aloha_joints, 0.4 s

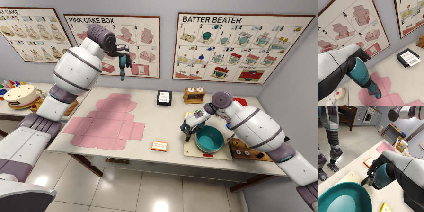R joints 37 42 -40 108 85 -84 -60, 499 -127 129, -1 1 -100, -26 96 2, 10, tips 22 43 153, 33 73 154, 9 75 154. L joints 53 39 -26 103 39 -92 28, 743 286 348, 0 0 -100, -100 0 0, 119, tips 21 13 152, 30 -130 154, 6 -130 154. Torso joints 568. Base. Camera 107 9 748, 68 8 -73, 12 -99 0
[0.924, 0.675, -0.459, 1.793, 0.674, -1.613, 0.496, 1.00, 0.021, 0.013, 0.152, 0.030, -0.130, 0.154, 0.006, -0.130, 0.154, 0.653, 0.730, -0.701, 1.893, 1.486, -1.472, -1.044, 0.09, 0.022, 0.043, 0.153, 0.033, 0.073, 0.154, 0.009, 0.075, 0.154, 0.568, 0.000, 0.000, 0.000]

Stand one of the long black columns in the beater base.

[0.924, 0.675, -0.459, 1.793, 0.674, -1.613, 0.496, 1.00, 0.021, 0.013, 0.152, 0.030, -0.130, 0.154, 0.006, -0.130, 0.154, 0.638, 0.726, -0.709, 1.877, 1.471, -1.455, -1.065, 0.00, 0.021, 0.049, 0.151, 0.033, 0.070, 0.153, 0.009, 0.072, 0.152, 0.568, 0.000, 0.000, 0.000]
